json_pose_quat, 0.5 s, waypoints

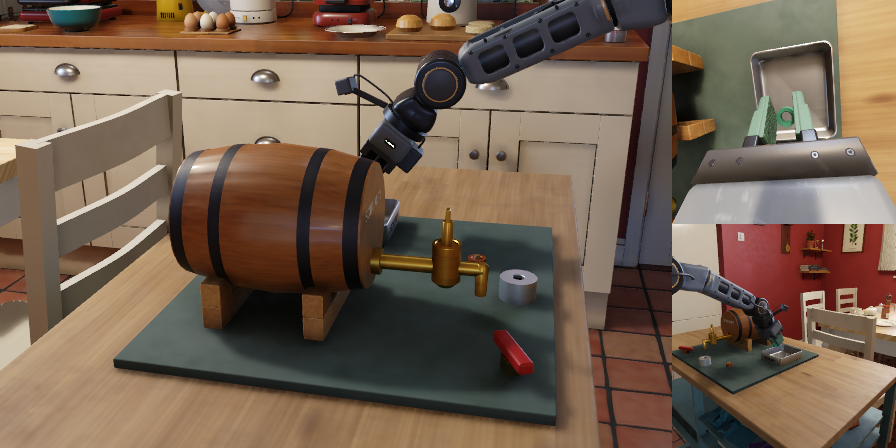R 684 -2 97, 61 -2 -80, -4 -100 -1, 23. Camera 531 1060 438, 16 -92 -36, -99 -17 -1
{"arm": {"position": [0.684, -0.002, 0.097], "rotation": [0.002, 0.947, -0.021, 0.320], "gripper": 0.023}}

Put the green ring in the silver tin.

{"arm": {"position": [0.698, -0.016, 0.086], "rotation": [0.004, 0.951, -0.030, 0.307], "gripper": 0.013}}
